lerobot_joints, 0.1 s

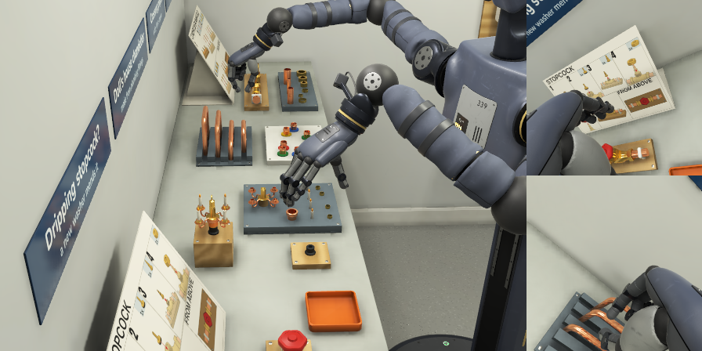R joints 26 102 -27 96 89 -50 19, 483 -582 240, 4 -1 -100, 97 -24 4, 5, tips 16 30 123, 16 57 124, 6 43 73, -10 40 65, -21 39 59. L joints 89 39 -62 100 62 -96 53, 588 165 329, 0 0 -100, -100 0 0, 96, tips 15 12 123, 21 -106 124, 4 -106 125, -13 -107 122, -28 -104 102. Torso joints 737. Camera 1033 1106 933, -30 -82 -49, -94 35 -1
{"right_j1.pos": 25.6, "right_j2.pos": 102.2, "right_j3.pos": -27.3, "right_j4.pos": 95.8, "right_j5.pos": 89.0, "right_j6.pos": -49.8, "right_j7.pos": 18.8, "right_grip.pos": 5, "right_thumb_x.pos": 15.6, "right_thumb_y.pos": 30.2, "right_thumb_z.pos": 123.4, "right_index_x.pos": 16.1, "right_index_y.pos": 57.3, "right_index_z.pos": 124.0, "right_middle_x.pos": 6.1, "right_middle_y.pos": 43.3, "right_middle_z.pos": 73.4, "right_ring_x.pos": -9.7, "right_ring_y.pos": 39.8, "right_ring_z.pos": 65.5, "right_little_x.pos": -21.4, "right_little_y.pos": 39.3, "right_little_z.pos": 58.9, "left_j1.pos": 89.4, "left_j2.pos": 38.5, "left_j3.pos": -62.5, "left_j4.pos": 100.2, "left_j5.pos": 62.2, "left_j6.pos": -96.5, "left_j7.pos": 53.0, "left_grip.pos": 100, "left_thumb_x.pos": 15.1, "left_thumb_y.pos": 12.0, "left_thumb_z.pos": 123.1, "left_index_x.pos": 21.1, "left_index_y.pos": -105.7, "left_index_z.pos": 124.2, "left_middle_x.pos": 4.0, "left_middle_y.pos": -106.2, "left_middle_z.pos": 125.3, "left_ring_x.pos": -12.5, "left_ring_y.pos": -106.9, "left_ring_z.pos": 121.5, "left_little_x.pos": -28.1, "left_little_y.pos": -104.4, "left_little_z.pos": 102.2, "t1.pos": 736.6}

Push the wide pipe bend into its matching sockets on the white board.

{"right_j1.pos": 25.6, "right_j2.pos": 99.9, "right_j3.pos": -29.7, "right_j4.pos": 87.3, "right_j5.pos": 90.2, "right_j6.pos": -46.9, "right_j7.pos": 13.8, "right_grip.pos": 0, "right_thumb_x.pos": 16.6, "right_thumb_y.pos": 39.2, "right_thumb_z.pos": 121.4, "right_index_x.pos": 17.1, "right_index_y.pos": 51.3, "right_index_z.pos": 122.0, "right_middle_x.pos": 6.1, "right_middle_y.pos": 43.3, "right_middle_z.pos": 72.4, "right_ring_x.pos": -9.7, "right_ring_y.pos": 40.8, "right_ring_z.pos": 64.5, "right_little_x.pos": -21.4, "right_little_y.pos": 39.3, "right_little_z.pos": 57.9, "left_j1.pos": 89.4, "left_j2.pos": 38.5, "left_j3.pos": -62.5, "left_j4.pos": 100.2, "left_j5.pos": 62.2, "left_j6.pos": -96.5, "left_j7.pos": 53.0, "left_grip.pos": 100, "left_thumb_x.pos": 15.1, "left_thumb_y.pos": 12.0, "left_thumb_z.pos": 123.1, "left_index_x.pos": 21.1, "left_index_y.pos": -105.7, "left_index_z.pos": 124.2, "left_middle_x.pos": 4.0, "left_middle_y.pos": -106.2, "left_middle_z.pos": 125.3, "left_ring_x.pos": -12.5, "left_ring_y.pos": -106.9, "left_ring_z.pos": 121.5, "left_little_x.pos": -28.1, "left_little_y.pos": -104.4, "left_little_z.pos": 102.2, "t1.pos": 736.6}
